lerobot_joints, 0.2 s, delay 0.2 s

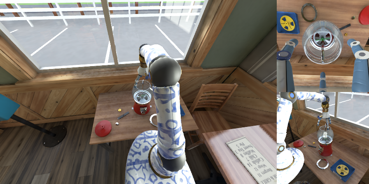R joints -13 27 -13 83 7 71 -64, 556 38 383, 0 1 -100, 44 90 1, 142, tips 0 -80 147, 69 40 147, -69 40 147. Torso joints 581. Base. Head -7 49. Camera 18 142 883, 66 -8 -75, -12 -99 0
{"j1.pos": -13.3, "j2.pos": 26.6, "j3.pos": -13.1, "j4.pos": 83.2, "j5.pos": 6.7, "j6.pos": 71.0, "j7.pos": -64.3, "grip.pos": 100, "thumb_x.pos": 0.0, "thumb_y.pos": -80.2, "thumb_z.pos": 146.5, "index_x.pos": 69.0, "index_y.pos": 39.6, "index_z.pos": 146.5, "middle_x.pos": -69.2, "middle_y.pos": 39.9, "middle_z.pos": 147.0, "t1.pos": 580.8, "forward.pos": 0.0, "left.pos": 0.0, "turn_left.pos": 0.0, "pan.pos": -7.0, "tilt.pos": 48.6}

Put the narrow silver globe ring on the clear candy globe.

{"j1.pos": -12.9, "j2.pos": 25.6, "j3.pos": -13.1, "j4.pos": 81.0, "j5.pos": 6.3, "j6.pos": 74.2, "j7.pos": -64.4, "grip.pos": 100, "thumb_x.pos": 0.0, "thumb_y.pos": -82.2, "thumb_z.pos": 146.5, "index_x.pos": 71.0, "index_y.pos": 40.6, "index_z.pos": 146.5, "middle_x.pos": -71.2, "middle_y.pos": 40.9, "middle_z.pos": 147.0, "t1.pos": 580.8, "forward.pos": 0.0, "left.pos": -0.1, "turn_left.pos": 0.0, "pan.pos": -7.0, "tilt.pos": 48.6}
